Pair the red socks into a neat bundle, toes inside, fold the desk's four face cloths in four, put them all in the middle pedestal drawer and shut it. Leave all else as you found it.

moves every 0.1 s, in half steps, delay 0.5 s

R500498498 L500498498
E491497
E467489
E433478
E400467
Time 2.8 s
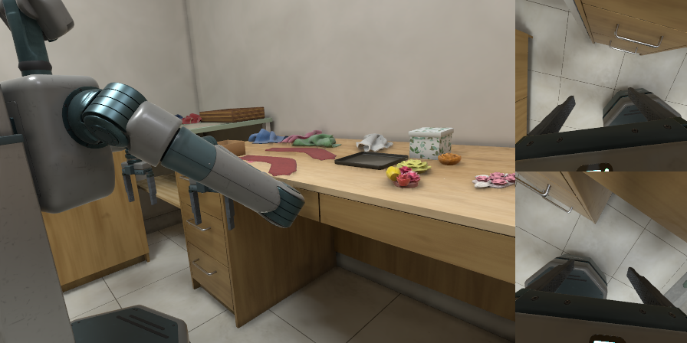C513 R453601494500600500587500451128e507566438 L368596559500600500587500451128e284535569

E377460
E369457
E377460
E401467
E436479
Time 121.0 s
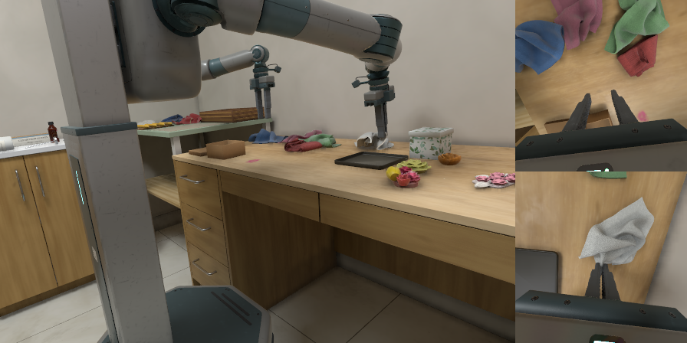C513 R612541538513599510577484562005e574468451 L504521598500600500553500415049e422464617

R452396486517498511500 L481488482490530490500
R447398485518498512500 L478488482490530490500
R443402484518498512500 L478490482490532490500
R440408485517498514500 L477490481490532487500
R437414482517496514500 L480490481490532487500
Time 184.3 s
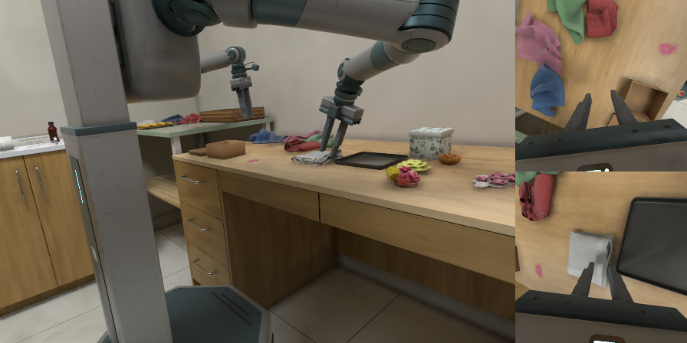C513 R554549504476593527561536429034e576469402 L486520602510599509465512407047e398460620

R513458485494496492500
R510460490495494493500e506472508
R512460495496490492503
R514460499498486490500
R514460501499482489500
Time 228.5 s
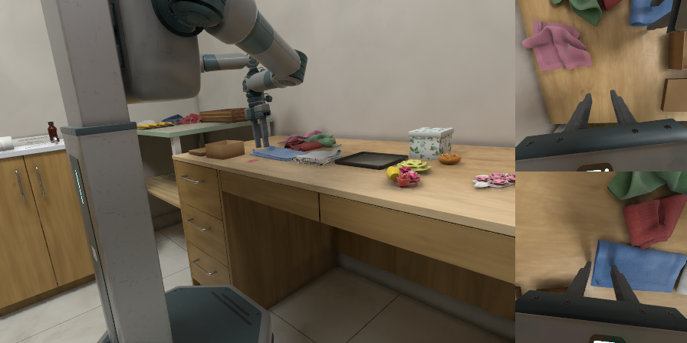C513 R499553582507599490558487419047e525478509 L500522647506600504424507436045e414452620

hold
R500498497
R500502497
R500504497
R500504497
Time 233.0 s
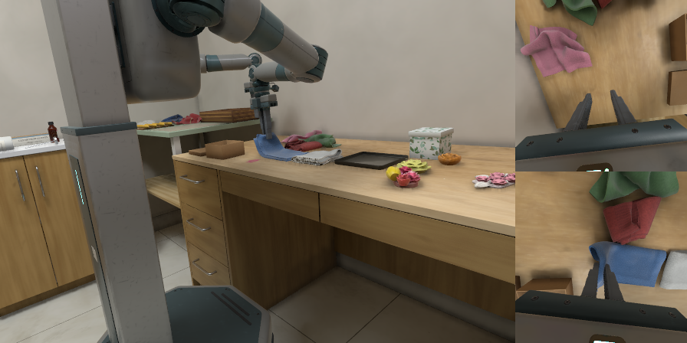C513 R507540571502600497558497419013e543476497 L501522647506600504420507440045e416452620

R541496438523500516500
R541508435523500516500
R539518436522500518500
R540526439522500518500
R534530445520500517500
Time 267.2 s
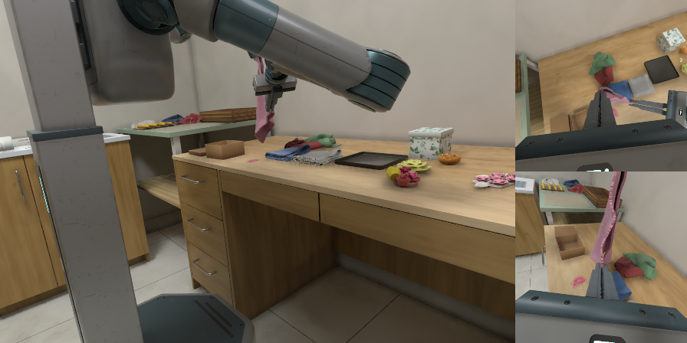C513 R509508528487556582598494519003e556492401 L499461554538589526553502415003e421420601

R519478433479490491500 L489514457478482505500
R520478434479490491500 L490516458479480506500
R518478434480488489500 L489516457479480506500
R516478436482488490500 L490516456478482505500
R516478436479488491500 L490518456478482505500
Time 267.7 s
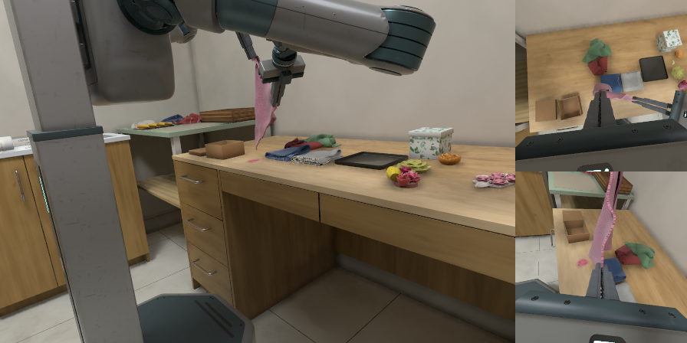C513 R513504514486568572596491528003e561477392 L497464546531594517564492424003e425421600

R515478437479490491500 L490520456478482505500
R517478439479490491500 L493522455478482505500
R515480440479490491500 L494524454478482505500
R515480440479488491500 L492526452478480505500
R515480440480488489500 L494528451478480505500
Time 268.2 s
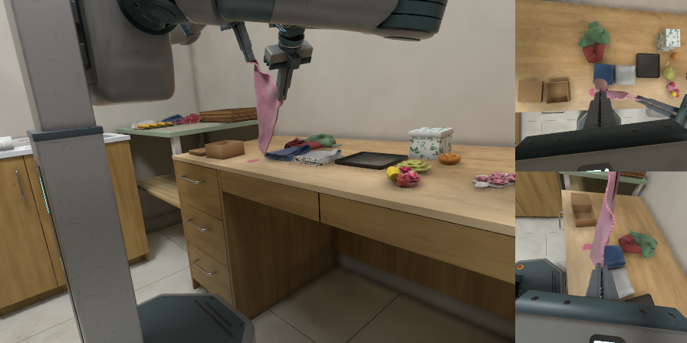C513 R518500500486579560592489537003e562466385 L495467537525597506575484435003e429423599

R513480440480488489500 L494528451479482506500
R513482440479490491500 L494528451479482506500
R511482442479490491500 L494528451478482505500
R512482445479490491500 L496528451478480505500
R512482445479490491500 L495530449478480505500
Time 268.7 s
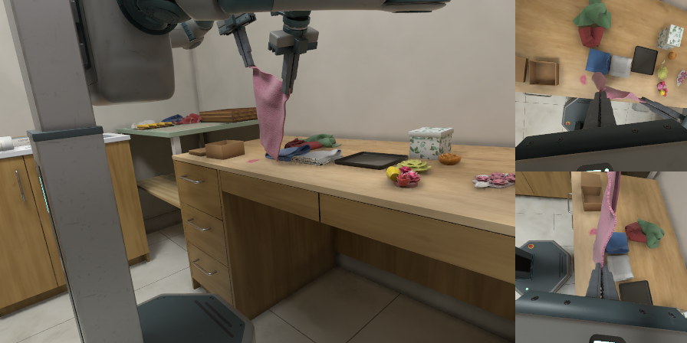C513 R521496487487587547588489545003e562457380 L494473527521597494584478450003e432428598

R510480446479488491500 L496530448478482505500
R510482446480488489500 L497532446478482505500
R509482448480488489500e501474498 L499532445478482505500
R509482448480490489500e500470500 L499534445478482505500
R506482451481490492500 L499532448481482505500
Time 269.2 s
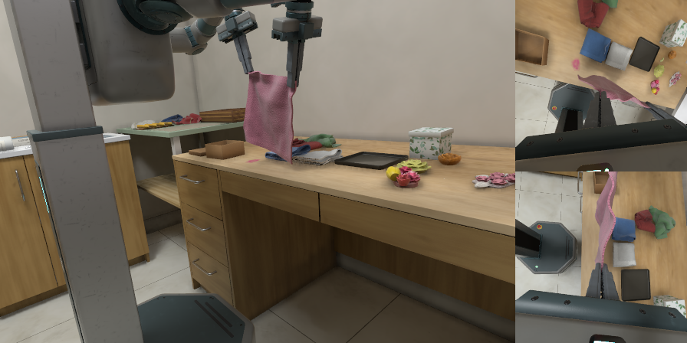C513 R524492475491594533584490553003e562451377 L494479517519596482591476465003e435435597

R505488465485494493500 L499522463486486504500
hold
hold
L496500499498500499500
R496496499500498500500
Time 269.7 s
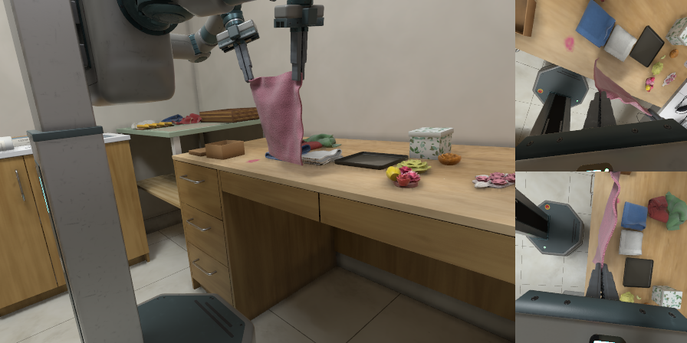C513 R527489464495598519579492561003e562445376 L494487505518593469595476481003e438443596

hold
hold
R497498500
hold
hold
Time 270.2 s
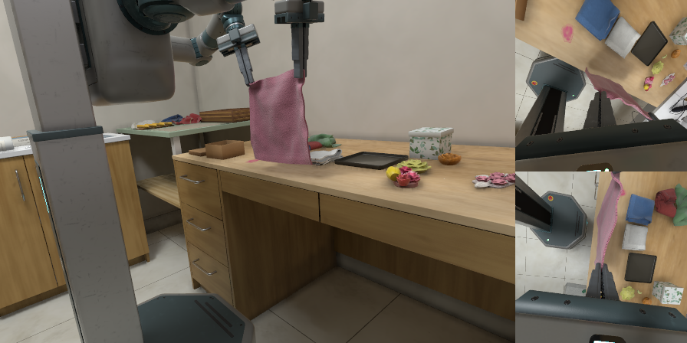C513 R528488461497599515578493562003e562444377 L494488503518592467596476485003e439445596

hold
hold
hold
hold
hold
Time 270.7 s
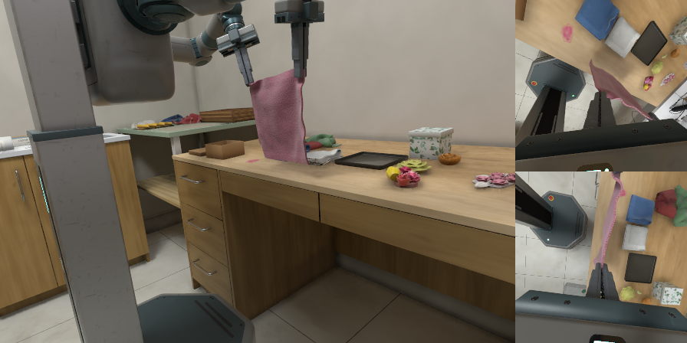C513 R528488461497599515578493562003e562444376 L494488503518592467596476485003e439446596

hold
hold
hold
hold
hold
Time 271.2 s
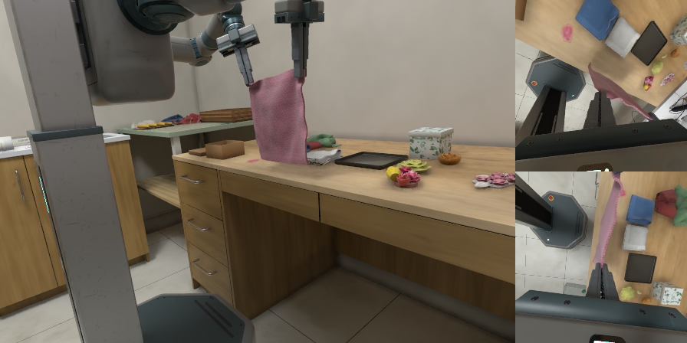C513 R528488461497599515578493562003e562444376 L494488503518592467596476485003e439446596

hold
hold
hold
hold
hold
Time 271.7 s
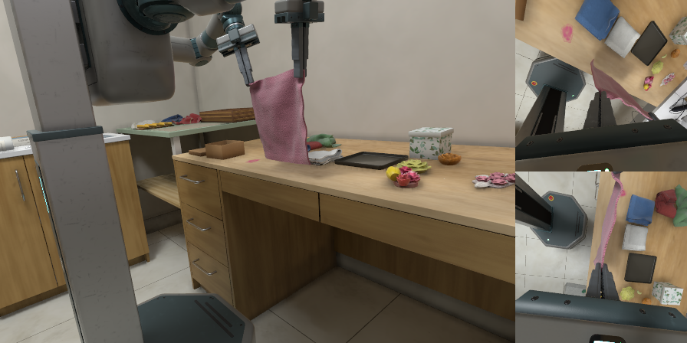C513 R528488461497599515578493562003e562444376 L494488503518592467596476485003e439445596

hold
hold
hold
hold
hold
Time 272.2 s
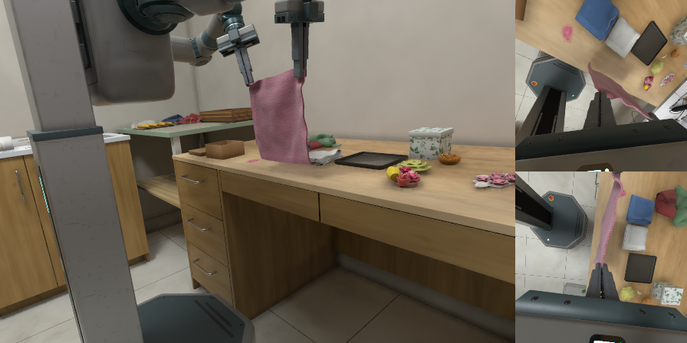C513 R528488461497599515578493562003e562444376 L494488503518592467596476485003e439446596

hold
hold
hold
hold
hold
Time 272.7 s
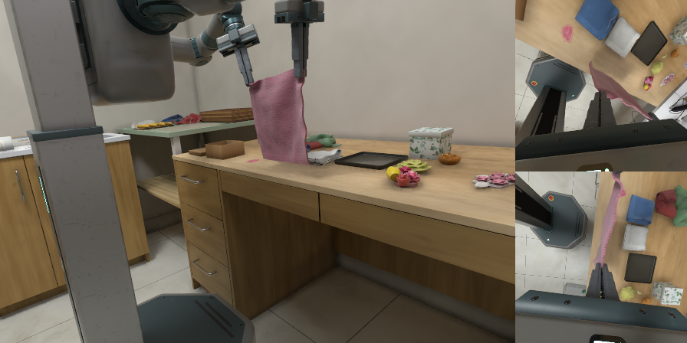C513 R528488461497599515578493562003e562444376 L494488503518592467596476485003e439446596

hold
hold
hold
hold
hold
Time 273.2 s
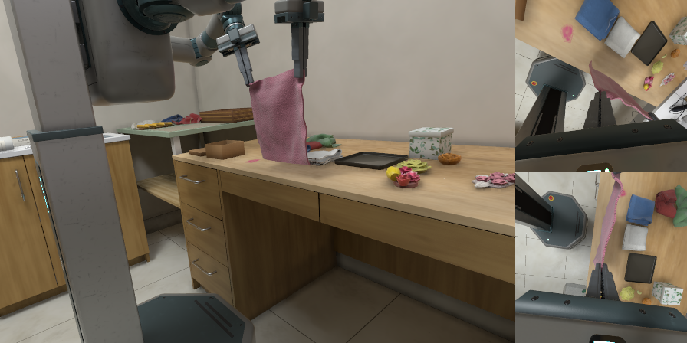C513 R528488461497599515578493562003e562444376 L494488503518592467596476485003e439446596

hold
hold
hold
hold
R486502491496500505500 L485504490497500503500
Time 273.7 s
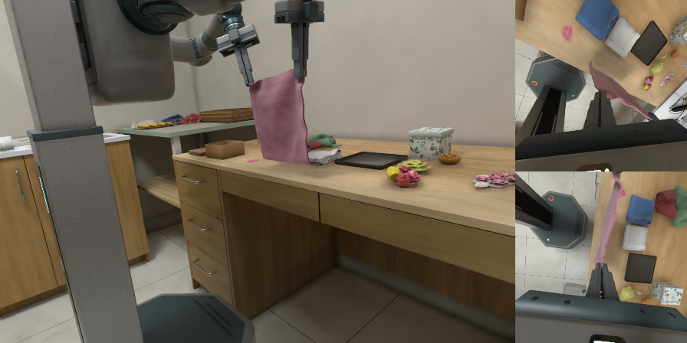C513 R528488461497599515578493562003e562444376 L494488503518592467596476485003e439446596

R476508483492500509500 L472512480495498506500
R472516480490500512500 L468522476494498508500
R477522484490498512500 L472528480492498509500
R485528490491498511500 L482532488492498509500
R493532496494498508500 L491536495494498508500
R505538507495500506500 L503542505496496507500
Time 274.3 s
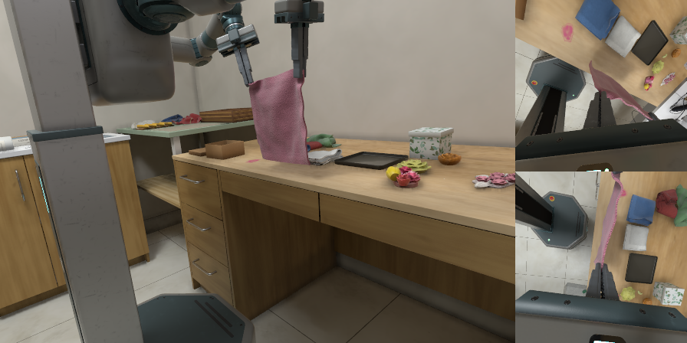C513 R526489460495599514578496562003e562444376 L492489502517592466596477485003e439446596

R517546517 L516548515496492507500
R531552528497500503500 L531554528496490507500
R542558537 L542558537496488507500
R547556541499500502500 L545558542498488506500
R547554541499500502500 L545556542498488506500
